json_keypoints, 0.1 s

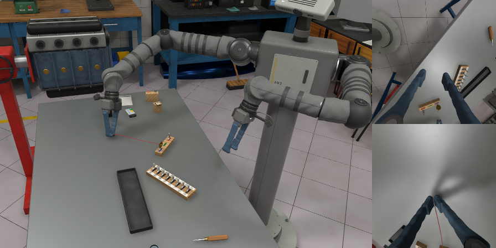R 428 -724 20, 35 7 -93, -94 7 -34, 2. L 451 -170 123, 25 -22 -94, 89 -33 32, 46. Camera 1464 -39 878, -80 -25 -55, -33 94 4
{"right": {"points": [386.5, -733.2, 132.6, 438.8, -725.2, 24.3, 417.9, -723.6, 16.6]}, "left": {"points": [420.2, -142.7, 235.9, 479.9, -180.4, 133.4, 421.5, -158.9, 112.5]}}

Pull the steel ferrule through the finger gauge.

{"right": {"points": [386.5, -733.1, 132.5, 446.3, -725.8, 26.9, 410.3, -722.9, 13.8]}}
